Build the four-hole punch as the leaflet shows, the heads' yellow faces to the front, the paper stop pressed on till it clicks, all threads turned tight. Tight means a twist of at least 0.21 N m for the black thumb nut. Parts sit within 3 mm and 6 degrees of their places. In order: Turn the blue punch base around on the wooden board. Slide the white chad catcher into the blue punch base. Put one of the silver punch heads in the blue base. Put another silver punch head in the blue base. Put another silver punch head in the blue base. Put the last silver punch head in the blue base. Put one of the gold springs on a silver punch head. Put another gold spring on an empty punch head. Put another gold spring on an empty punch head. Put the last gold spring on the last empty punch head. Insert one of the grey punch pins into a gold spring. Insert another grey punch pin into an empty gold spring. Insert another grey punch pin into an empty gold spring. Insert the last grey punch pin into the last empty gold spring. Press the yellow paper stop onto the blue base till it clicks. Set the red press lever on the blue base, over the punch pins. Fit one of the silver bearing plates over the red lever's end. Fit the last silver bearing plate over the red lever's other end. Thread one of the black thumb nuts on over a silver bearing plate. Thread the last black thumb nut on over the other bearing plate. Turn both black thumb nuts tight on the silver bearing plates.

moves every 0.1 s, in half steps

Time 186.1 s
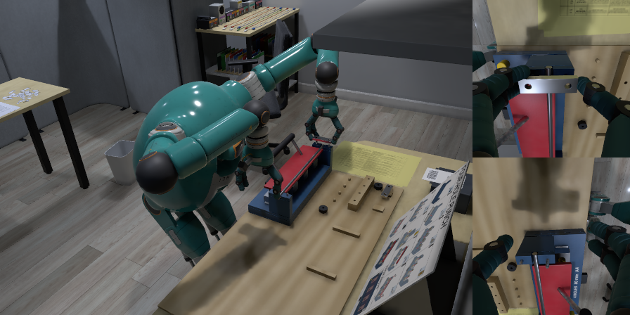C531 R507674492500600500416500555090t500446645i512553647m488553647e449625444 L568678566500600500580500441057t500537645i512468646m488458647e576617640

L500508500
L500508500
L500510500
L500510500
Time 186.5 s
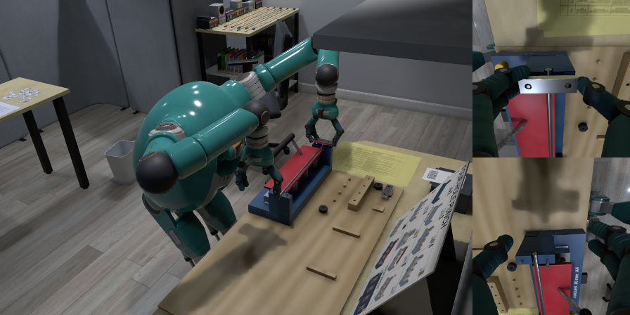C531 R507674492500600500416500555090t500446645i512552647m488553647e449625444 L568681566500600500580500440057t500537645i512468646m488458647e577618640

L500510500
L500510500
L500510500
L500510500
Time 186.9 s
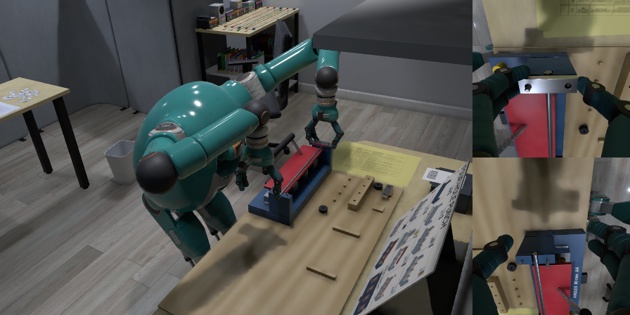C531 R507674492500600500416500555090t500446645i512552647m488553647e449625444 L568683566500600500580500440057t500537645i512468646m488458647e577619640

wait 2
Lm500514499
hold
R498500496 L500502500t500493499m500511499
R484500475500510500500 Lt500498500m500504500e496492502
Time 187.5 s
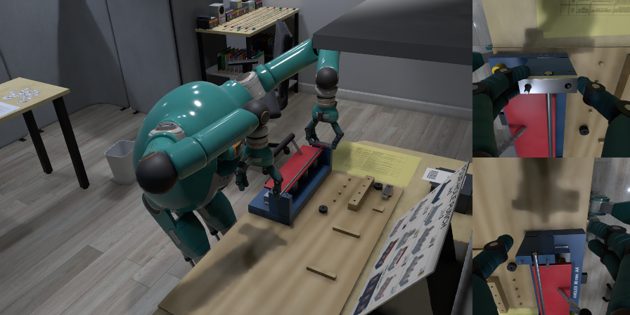C531 R507674491500600500416500555090t500446645i512552647m488553647e449625444 L568683566500600500580500440057t500537645i512468646m488458646e577619640

R466500452500522500500 L500504500t500501500i500499500m500499500
R451500429500532500500 Lt500502500i500498500m500498500
R444500416500538500500 L500498500t500503500i500496500m500497500
R441500410500540502500 L500472500t500504500i500495500m500496500
